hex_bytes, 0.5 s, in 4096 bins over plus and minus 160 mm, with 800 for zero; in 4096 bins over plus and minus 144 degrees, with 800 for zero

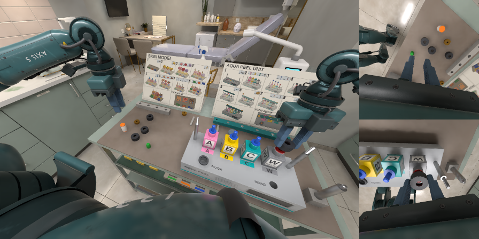R 317 292 211, -2 99 -17, 99 1 -11, 37. L -212 253 340, 0 100 0, 3 0 100, 23. Base. Camera 479, 0 68 73, 100 0 0

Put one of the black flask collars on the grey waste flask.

8157F286C800800800BC4800800800800800800CB3800800800
